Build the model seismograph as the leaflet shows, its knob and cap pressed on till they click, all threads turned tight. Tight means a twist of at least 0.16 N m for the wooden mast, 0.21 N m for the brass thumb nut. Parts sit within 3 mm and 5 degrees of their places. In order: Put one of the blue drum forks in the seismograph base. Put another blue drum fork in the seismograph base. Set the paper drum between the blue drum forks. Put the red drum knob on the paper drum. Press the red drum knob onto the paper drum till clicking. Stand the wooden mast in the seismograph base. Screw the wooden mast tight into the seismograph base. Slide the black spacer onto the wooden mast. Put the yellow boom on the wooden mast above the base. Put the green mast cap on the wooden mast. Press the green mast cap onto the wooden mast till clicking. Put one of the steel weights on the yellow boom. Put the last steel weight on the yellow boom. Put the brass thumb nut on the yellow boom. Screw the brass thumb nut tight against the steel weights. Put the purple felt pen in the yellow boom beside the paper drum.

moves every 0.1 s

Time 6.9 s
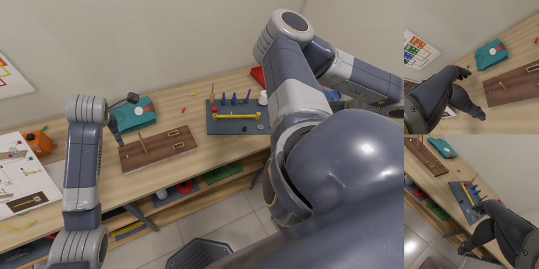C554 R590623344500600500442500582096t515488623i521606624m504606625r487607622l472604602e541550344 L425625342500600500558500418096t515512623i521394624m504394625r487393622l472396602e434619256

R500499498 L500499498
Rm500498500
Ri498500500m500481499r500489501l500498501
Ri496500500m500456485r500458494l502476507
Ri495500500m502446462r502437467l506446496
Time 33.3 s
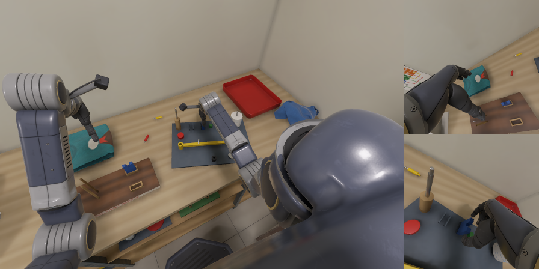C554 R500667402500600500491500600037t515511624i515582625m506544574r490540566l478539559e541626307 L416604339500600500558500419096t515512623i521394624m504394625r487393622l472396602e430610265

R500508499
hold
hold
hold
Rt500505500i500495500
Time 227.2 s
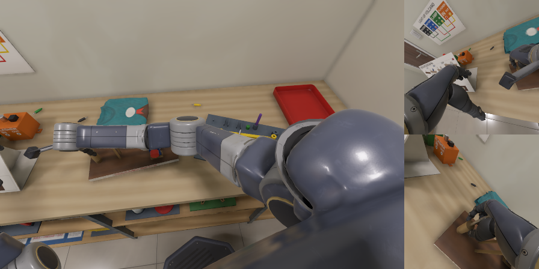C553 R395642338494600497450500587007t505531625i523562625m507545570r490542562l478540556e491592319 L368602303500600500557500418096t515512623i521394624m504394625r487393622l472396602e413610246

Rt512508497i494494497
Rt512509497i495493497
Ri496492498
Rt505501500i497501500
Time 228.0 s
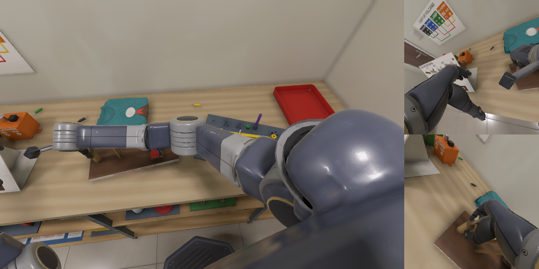C553 R395642338494600497450500587017t515525625i516570625m507545570r490542563l478540556e491592319 L368601303500600500557500418096t515512623i521394624m504394625r487393622l472396602e413610246

Rt485504500i514496500
Rt485508500i515492500
Rt491509500i509492500
Rt500509499i501492499
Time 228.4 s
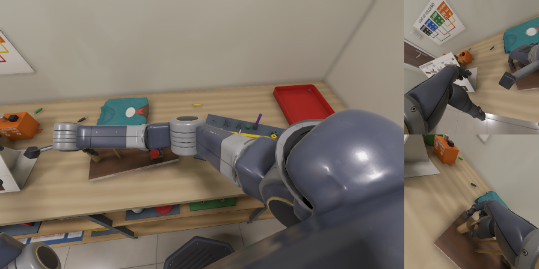C553 R395642338494600497450500587006t499532625i532562625m507545570r490542562l478540556e491592319 L368601303500600500557500418096t515512623i521394624m504394625r487393622l472396602e413610246

Rt507510499i495490498
Rt508510499i493490498
Rt509506500i495494499
Ri495495498
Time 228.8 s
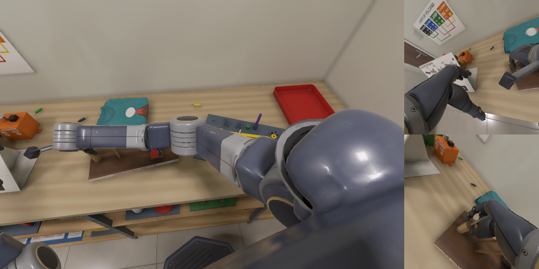C553 R395642338494600497450500587002t501534625i528558625m507545570r490542563l478540556e491592319 L368601303500600500557500418096t515512623i521394624m504394625r487393622l472396602e412610246

Rt510505499i495496497
Rt511506498i494496497
Rt512506498i494495497
Rt512508497i494494497
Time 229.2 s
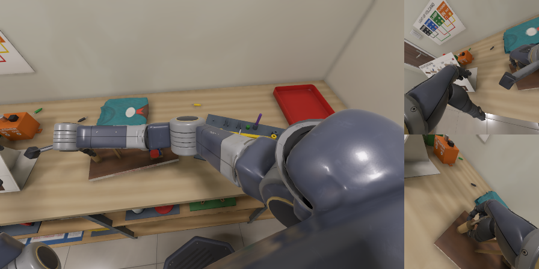C553 R395642338494600497450500587009t507530625i522563625m507545570r490542562l478540556e491592319 L368601303500600500557500418096t515512623i521394624m504394625r487393622l472396602e413610246

Rt511509497i494493497
R501499499t510510497i495492498
hold
Rt504499500i499503501
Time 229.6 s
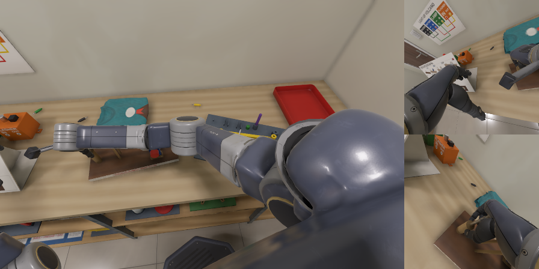C553 R395642338494600497450500587011t515528625i515564625m507545570r490542562l478540556e491592319 L368601303500600500557500418096t515512623i521394624m504394625r487393622l472396602e413610246

Rt502496500i499505500
Ri500505500
Rt494498500i505503500
Rt488502500i512499500
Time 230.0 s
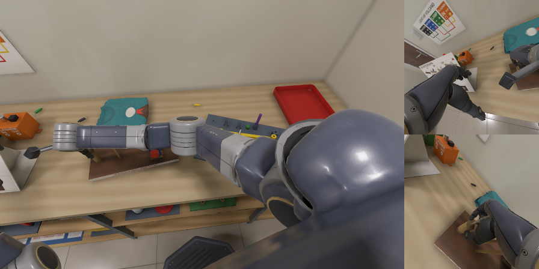C553 R395642338494600497450500587017t512525625i518569625m507545570r490542562l478540556e491592319 L368601303500600500557500418096t515512623i521394624m504394625r487393622l472396602e413610246

Rt484507500i515494500
Rt488509499i511492499
Rt496509499i504492499
Rt504509499i497491498
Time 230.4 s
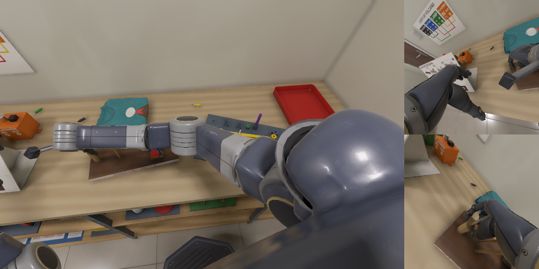C553 R395642338494600497450500587004t499534624i531560624m507545570r490542563l478540556e491592319 L368601303500600500557500418096t515512623i521394624m504394625r487393622l472396602e413610246

Rt508510499i494490498
Rt509507500i495493499
Rt508505500i496495499
Rt509504500i496496498
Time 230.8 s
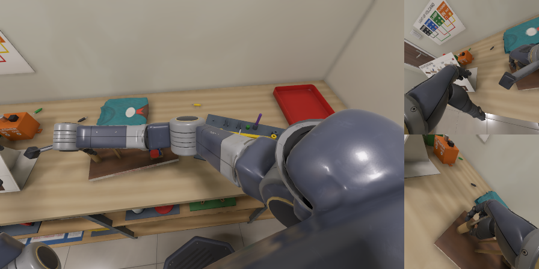C553 R395642338494600497450500587002t502535625i527558625m507545570r490542563l478540556e491592319 L368601303500600500557500418096t515512623i521394624m504394625r487393622l472396602e413610246

Rt510505499i495496498
Rt511505498i494496497
Rt512506498i493495498
Rt513507498i493494498
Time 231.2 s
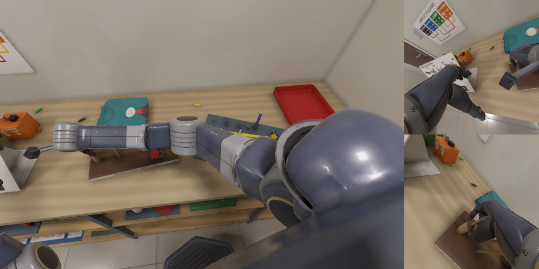C553 R394642338494600497450500586009t507530624i521563625m507545570r490542563l478540556e491592319 L368601303500600500557500418096t515512623i521394624m504394625r487393622l472396602e413610246

Rt512509498i494493498
Rt512510497
Rt508509498i499492498
Rt507504499i500498499
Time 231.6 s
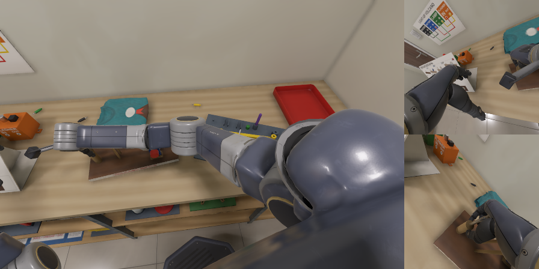C553 R395642338494600497450500586010t510529624i516564625m507545570r490542563l478540556e491592319 L368601303500600500557500418096t515512623i521394624m504394625r487393622l472396602e412610246

Rt507497500i499504500
Rt506495500i498506500
Ri499504500
Rt500498500
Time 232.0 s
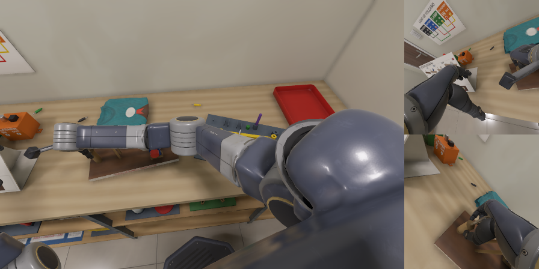C553 R395642338494600497450500587018t516524624i515570625m507545570r490542563l478540556e491592319 L368601304500600500557500418096t515512623i521394624m504394625r487393622l472396602e413610246

Rt499499500i501501500
hold
Rm500500501
Rm500499504r500499503l500500501
Rl500500502
Rt500496500i500503500m499499504r500499503
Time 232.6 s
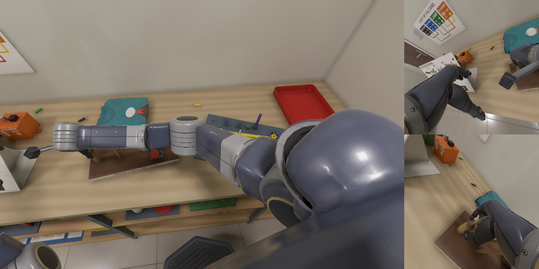C553 R395642338494600497450500587018t515524624i516570625m507543574r490541565l478540557e491592319 L368601303500600500557500418096t515512623i521394624m504394625r487393622l472396602e413610246

Rt500493500i500506500m499500502
Rl501500501
hold
Rl501499501
hold
R502500500
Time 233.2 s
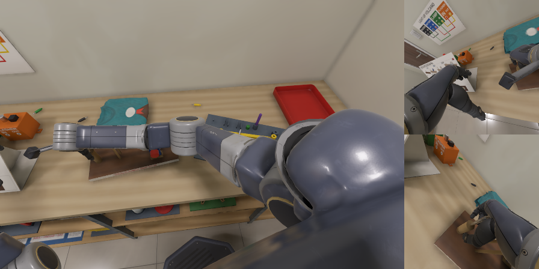C553 R395642338494600497450500587028t515517624i516576625m506543575r490540566l479540559e491592319 L368601303500600500557500418096t515512623i521394624m504394625r487393622l472396602e413610246

R505500502l500499501
R508500503m500500499
R507499502
hold
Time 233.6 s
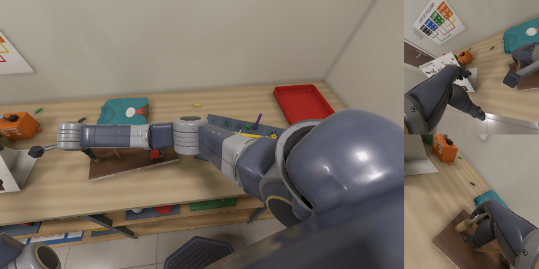C553 R397642339494600497450500587028t515517624i516576625m506544574r490540566l478539560e493593320 L368601303500600500557500418096t515512623i521394624m504394625r487393622l472396602e413610246

R502499500
hold
hold
Rt500498501i500504501m500500503
Rt499489501i501512501m499503519
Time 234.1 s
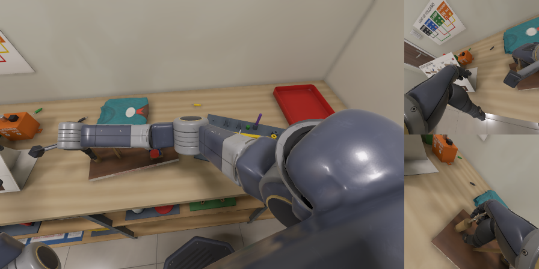C553 R397642339494600497450500587031t515515625i516579626m506543577r490540566l478539560e493593320 L368601303500600500557500418096t515512623i521394624m504394625r487393622l472396602e413610246

Rt500480500i505522500m499524541
Rt500477499i506522499m500547544
Rt500482498i504512499m501557528
Rt500490498i504507498m501534509
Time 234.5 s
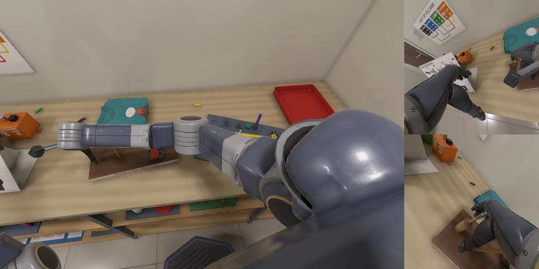C553 R397642339494600497450500587095t515490624i521603625m506596626r490540566l478539560e493593320 L368601303500600500557500418096t515512623i521394624m504394625r487393622l472396602e413610246

Rm501519500
hold
Rt500503501i501499500m500497500
R500499500500495500500t500511501i500491500m500488500
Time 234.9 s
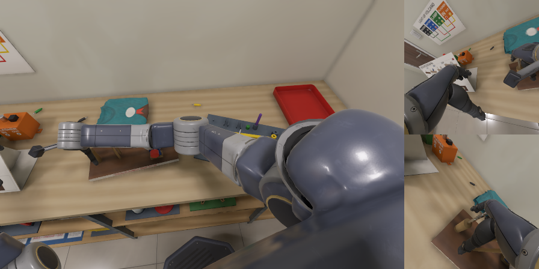C553 R397642339494600497449500586096t515490624i524599626m506602625r490540566l478539560e493593320 L368601303500600500557500418096t515512623i521394624m504394625r487393622l472396602e413610246

R500499499501490500500t500515501m500488500
R500500499501485499500t500512500i500494499m500488500
R500500499501481499500t500511500i500493499m500488500
R499499499501478499500t500513500i500490500m500488500
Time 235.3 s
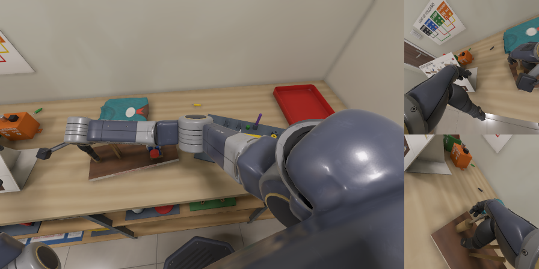C553 R396643339497600497429500570065t515507624i523588626m506585625r490540566l478539560e496593322 L368601303500600500557500418096t515512623i521394624m504394625r487393622l472396602e413610246

R499499498501475499500t500513500i500490500m500488500e506496508
R499499498502476499500t500511500i500489500m500494500
R499499499502478499500t500502500i500491500m500495500
R499499499501481499500t500502500m500496500
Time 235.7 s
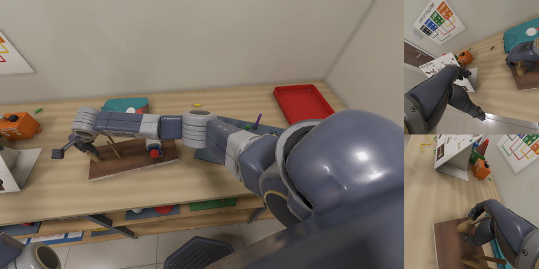C553 R395643338500600499409500541043t515518625i523575626m506576625r490540566l478539560e498592325 L368601303500600500557500418096t515512623i521394624m504394625r487393622l472396602e413610246

R500498499501484500500t500500499i500499500m500499500
R501499498501489500500t500506499i500497499m500497499r500500499l501501499
R501499499501493500500t500501500i500498500m500499500l501500500
R501499499500496500500t500504500i500497500m500497500r500500499l500500499
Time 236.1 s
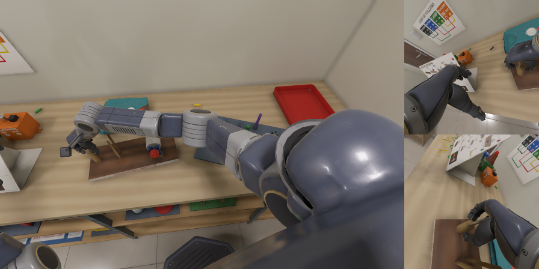C553 R395642338500600500404500527037t515521624i523572625m506573625r490540566l479539559e498592325 L368601303500600500557500418096t515512623i521394624m504394625r487393622l472396602e413610246

Rt500499500i500501500m500501500r500500501l500500501
Rt500499500m500501500
hold
Rt500502500i500497500m500497500
Rt500504500i500495500m500495500r500500499
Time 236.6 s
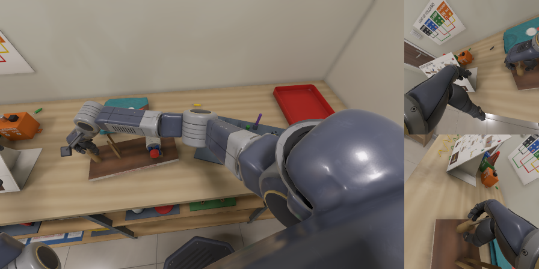C553 R395642338500600500403500526035t515521624i523571625m506572625r490540567l479539560e498592325 L368601303500600500557500418096t515512623i521394624m504394625r487393622l472396602e413610246

hold
Rt500504500i500495500m500495500
Ri500495500m500495500
Rt500503500i500495500m500495500
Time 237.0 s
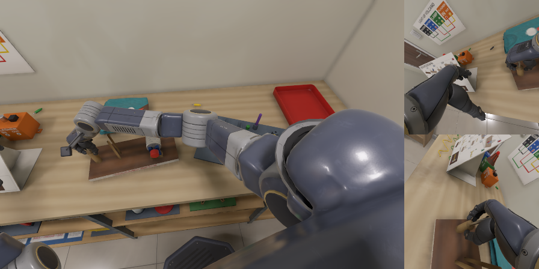C553 R395642338500600500404500526024t515526624i523565625m506565625r490540566l479539560e498592325 L368601303500600500557500418096t515512623i521394624m504394625r487393622l472396602e413610246

Rt500503500i500495500m500495500
Rt500503500i500495500m500495500
Ri500498499m500498499l500500499
Rt501516495i499493497m500493496r500500498l500500498
Rt503528490i498487495m500488494r500500497l501500497
Rt503532487i497484494m499485493r500500497
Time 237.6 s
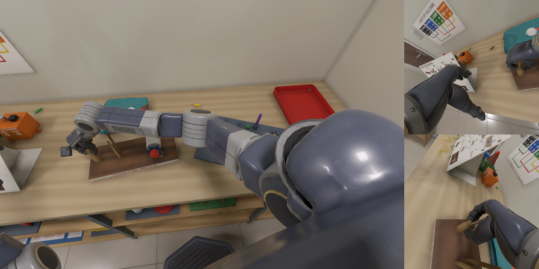C553 R395642338500600500404500526018t515529624i524562625m506562625r490540564l479539558e498592325 L368601303500600500557500418096t515512623i521394624m504394625r487393622l472396602e413610246

Ri497483494m499484493r500500497l501501497
Rt503531487r500500497
Rr500500497l500500498
Rr500500497l500500498
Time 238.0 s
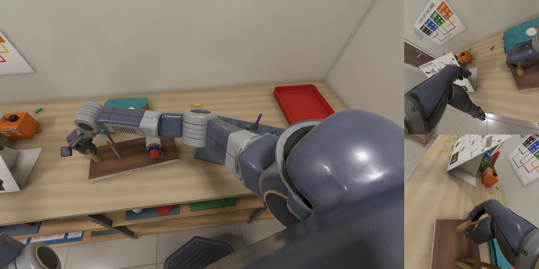C553 R395642338500600500403500526017t515529624i524561625m506562625r490540561l479540555e498592325 L368601303500600500557500418096t515512623i521394624m504394625r487393622l472396602e413610246

hold
Rr500501497l500501498
R501499499500506500500
R501499499500513500500
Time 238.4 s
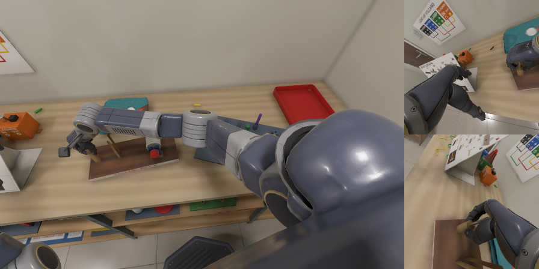C553 R395642338500600500405500533017t514529624i524561625m506562625r490541557l478541552e498592325 L368601303500600500557500418096t515512623i521394624m504394625r487393622l472396602e413610246

R501499500500515500500r500501499l500501498
R501499500500515500500
R502499500501515500500
R502499500501514500500t509531487i497485494r499502499e494496498
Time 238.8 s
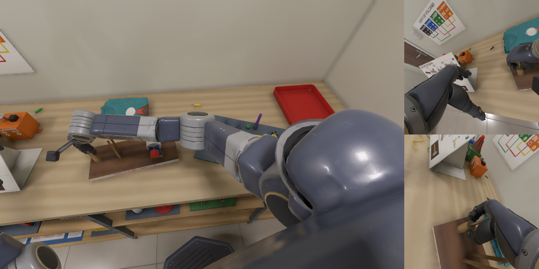C553 R394642338500600500415499553017t510530623i524560625m506563625r490542556l478542551e497592324 L368602303500600500557500418096t515512623i521394624m504394625r487393622l472396602e413610246

R502499500500509500500
hold
Rt512531487
hold
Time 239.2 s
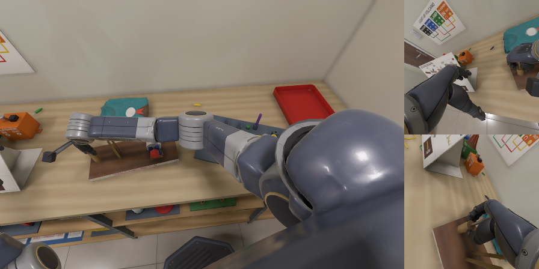C553 R394643338499600500418499557017t511529623i524560625m507563625r490543556l478542551e496591324 L368602303500600500557500418096t515512623i521394624m504394625r487393622l472396602e413611246

R502499500500501500500
R502499500500507500500
R502499500500513499500t512532487m499483492
R502499500500515499500
